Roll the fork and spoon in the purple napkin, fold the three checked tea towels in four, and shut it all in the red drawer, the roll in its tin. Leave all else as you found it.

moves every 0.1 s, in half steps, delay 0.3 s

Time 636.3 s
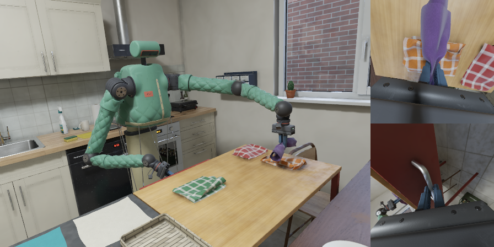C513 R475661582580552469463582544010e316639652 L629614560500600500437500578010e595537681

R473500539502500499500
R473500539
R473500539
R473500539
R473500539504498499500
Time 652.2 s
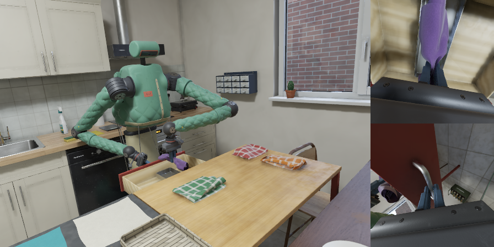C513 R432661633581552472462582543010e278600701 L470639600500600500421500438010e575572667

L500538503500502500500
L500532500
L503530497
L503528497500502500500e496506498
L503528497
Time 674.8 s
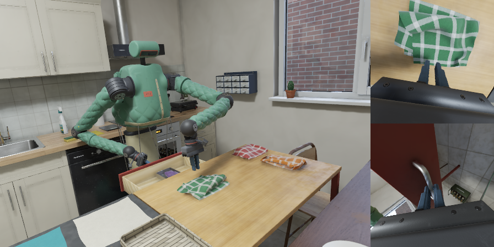C513 R432661633581552472462582544010e278600702 L505623529508599491423500437007e562555643

L513532536511500509500
L508526525
L502516511
L501510504
L500510503
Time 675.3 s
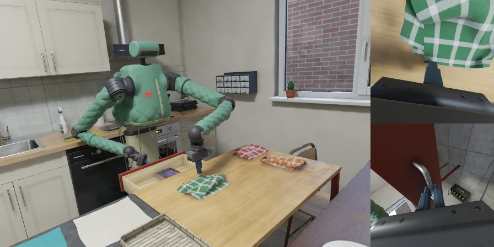C513 R432661633581552472462582544010e278600702 L509633538500600500423500437000e566561649

L500510503
L501508504
L501506504
L501504504
hold
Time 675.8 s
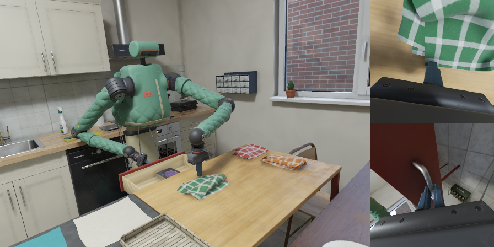C513 R432661633581552472463582544010e278600702 L509637539500600501423500437000e566563650

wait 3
L501498502
L501500502
L500502503
hold
L500500503
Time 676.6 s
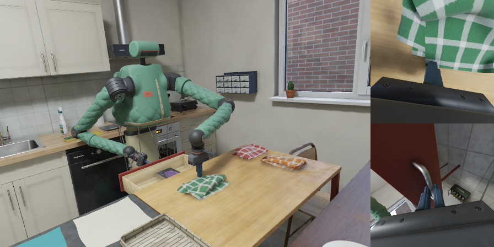C513 R432661633581552472463582544010e278600702 L509638539500600501423500437000e566564650

L503500503
L507500508
L511502512
L512500514
L513498512
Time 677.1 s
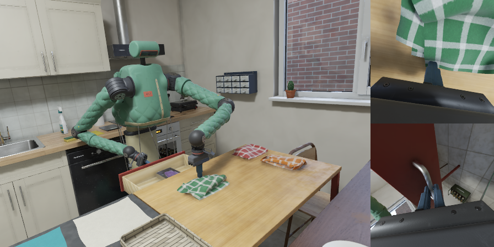C513 R432661633581552472462582544010e278600702 L509639539500600500423500437000e566564650

L513500512
L511500512
L511500512
L511500512
L512500514
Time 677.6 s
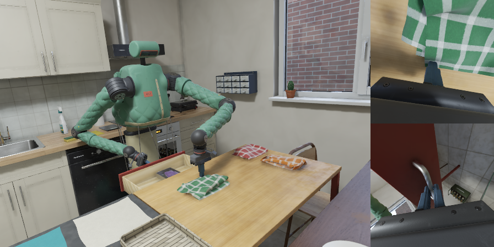C513 R432661633581552472463582544010e278600702 L512639541500600500423500437000e568565653

L513500512
L513500512
L511500512
L511498512
L509498511
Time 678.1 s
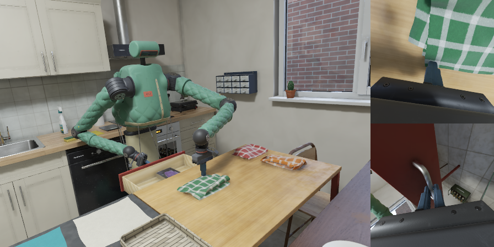C513 R432661633581552472463582544010e278600701 L515639544500600500423500437000e570565655

hold
hold
hold
hold
L500494503
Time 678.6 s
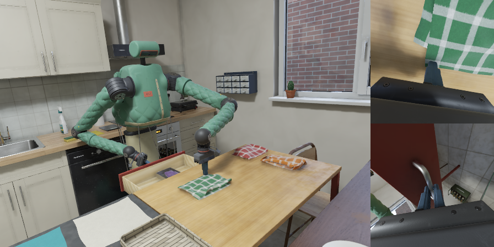C513 R432661633581552472463582544010e278600701 L517639545500600500423500437000e572565657

L503492503
L503488503
L501484502
L501478502498500501500
L504474502
L520472501
L534468499
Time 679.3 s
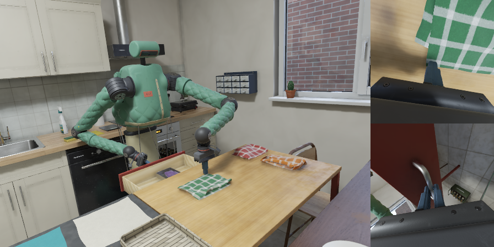C513 R432661633581552472462582544010e278600701 L518637545500600500423500437000e572564657

L541466498
L541464498
L541466498
L543466497
L536470498e508478501
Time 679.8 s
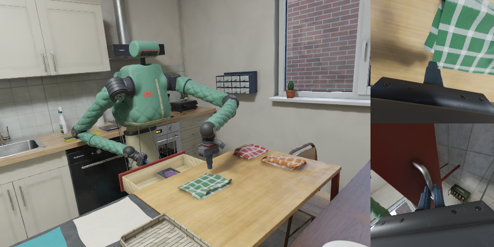C513 R432661633581552472462582544010e278600701 L525629545499600500423500437000e575560659

L527476500
L521480500
L517484501
L510490502
hold
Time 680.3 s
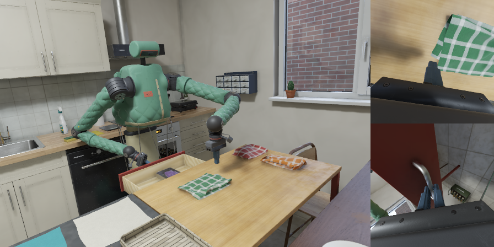C513 R432661633581552472462582544010e278600701 L534622543499600500423500437000e579555661

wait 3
L498504501
L497512500
L497518500
L496520498
L495528497
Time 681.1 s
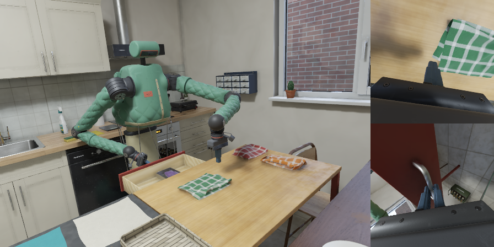C513 R432661633581552472462582544010e278600701 L536621543500600500423500437000e579554661

L493536495
L492538494
L493536495499500498500
L496526498
L498520501
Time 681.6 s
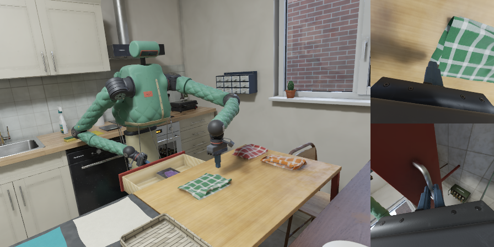C513 R432661633581552472462582544010e278600701 L535629542500600500423500437000e577559660

L498512501500500500500
L498510501e492500491
L498506501e493500492
L500504503
hold
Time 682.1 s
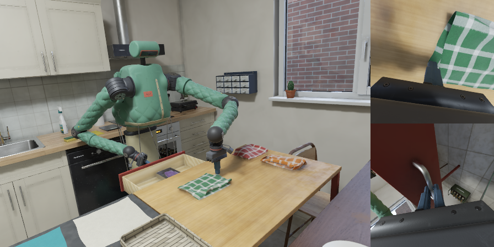C513 R432661633581552472462582544010e278600701 L534636541500600500423500437000e574563659

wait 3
L500498503
L500500503
hold
L500500503
L501500502
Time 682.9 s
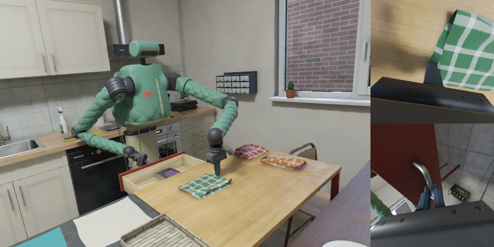C513 R432661633581552472462582544010e278600701 L533638540500600500423500437000e574562658

L498500504
L494502508
L489502512
L488500513
L489500512
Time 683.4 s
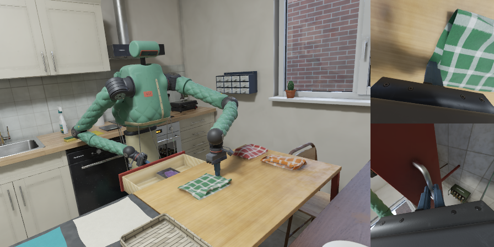C513 R432661633581552472463582544010e278600701 L533639540500600500423500437000e574563658

L489500512
L489500512
L488500513
L489500512
L489500512
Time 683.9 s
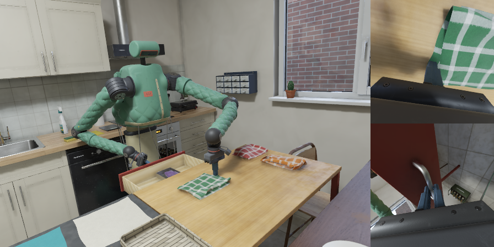C513 R432661633581552472463582544010e278600701 L531639543500600500423500437000e574564660

L489500512
L489500512
L492500509
hold
L500500506
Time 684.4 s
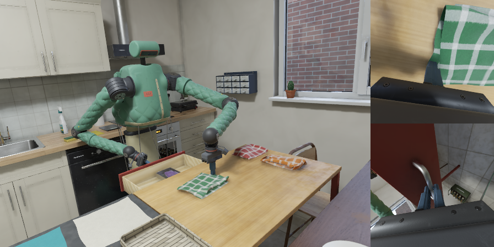C513 R432661633581552472463582544010e278600701 L528639545500600500423500437000e575564661

hold
hold
hold
L500494503
L503492503
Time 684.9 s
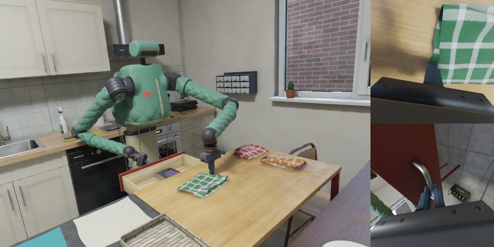C513 R432661633581552472463582544010e278600701 L526639546500600500423500437000e575565661

L503488503
L503484503
L500480503
L501476502500502500513
L501468492500506500500
L498460480500510500522
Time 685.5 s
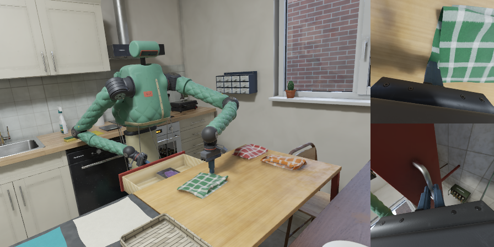C513 R432661633581552472462582544010e278600701 L527637546500600500423500437000e575564661

L496456474500510500500
L496456474500510500512
L496456474500512500500
L497456476500512500508e489474475
L498462480500510500500e489476475
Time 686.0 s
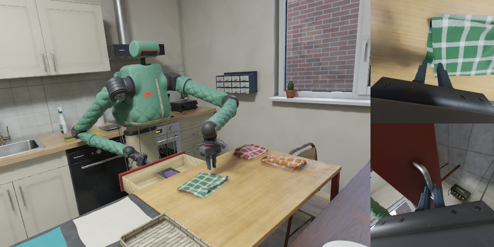C513 R432661633581552472462582544010e278600701 L526629543500600500419500441025e575560658

L498468483500508500505e489486481
L498476489498506501500e490490482
L499482493498504501500
hold
L500494500
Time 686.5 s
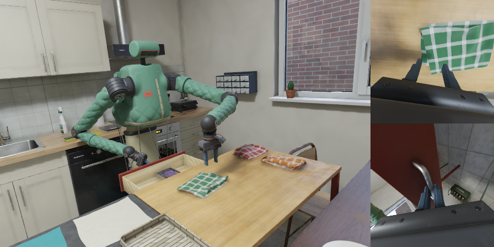C513 R432661633581552472462582544010e278600701 L525619536500600500414500450050e572554653

hold
L500496503
L500498506500502500500
L498502507500506500500
L495508510500510500500
L493512514500516500500
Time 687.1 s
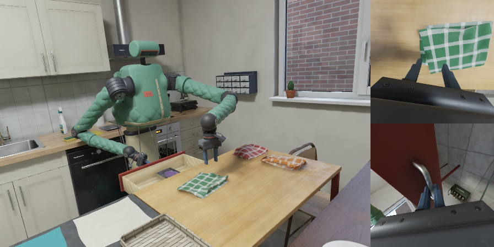C513 R432661633581552472462582544010e278600701 L525617534500600500413500451050e572553652

L493514517499520498500
L492518521499524498500
L489524523500528500500
L486528526500532500500
L486528526500532500500
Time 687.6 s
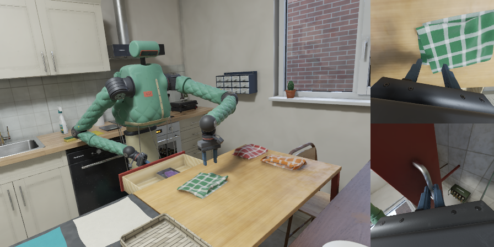C513 R432661633581552472462582544010e278600701 L524620536500600500409500460050e573554653

L488526526500532500500
L488526526500532500500e502506506
L488526526500532500500
L489524523500530500500
L492520515500520500500
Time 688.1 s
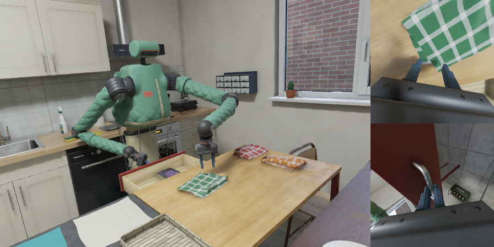C513 R432661633581552472462582544010e278600701 L521628543500600500401500489050e574557656

L498514507
L500514503
L500512503
L500510503
L500508503
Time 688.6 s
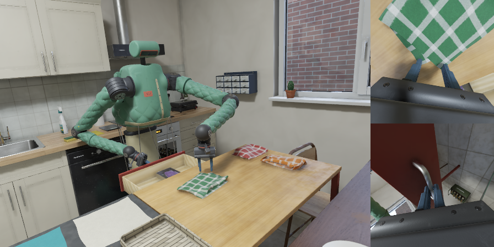C513 R432661633581552472463582544010e278600701 L519634547500600500400500510050e575559658

L500506503
L500502503
hold
hold
hold
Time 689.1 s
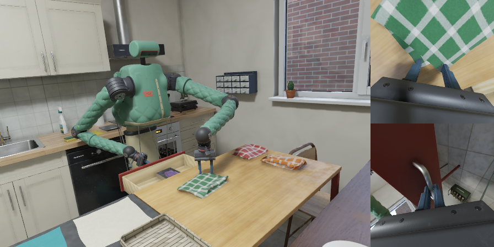C513 R432661633581552472462582544010e278600701 L518638547500600500400500510050e574561658

L500500503
L500502503
L500502503
L501502502
L501504502
L500504503500498500496
L498502504500494500500
L497502505502490499491
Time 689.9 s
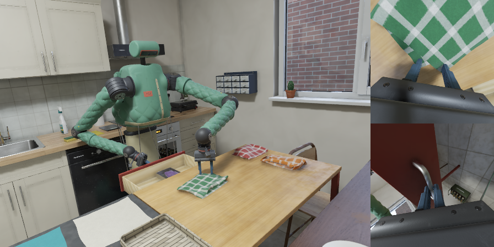C513 R432661633581552472462582544010e278600701 L518639547500600500400500510050e574561658

L495504507502486499500
L494504508500484500496
L494502508500482500500
L494502508500482500496
L494504508500480500500
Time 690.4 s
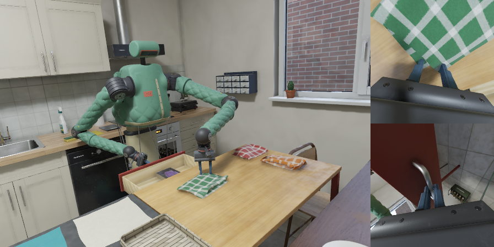C513 R432661633581552472463582544010e278600701 L518639547500600500400500503041e574562658

L494502508502478499496
L494502508502474499500
L495504507500472500496
L494504508500470500500
L494502508500470500500
